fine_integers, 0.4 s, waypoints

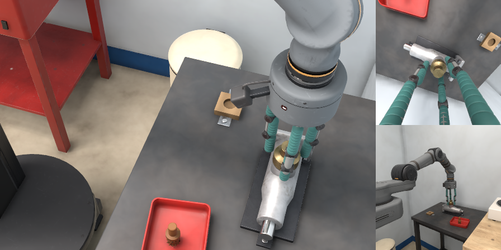R 690 -13 97, 0 0 -100, -92 39 0, 51. Camera 687 -506 792, -19 57 -80, 95 31 0
69005,-1283,9671,17309,-26198,60,5135

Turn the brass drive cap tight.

69012,-1247,9663,17250,-26233,57,1138
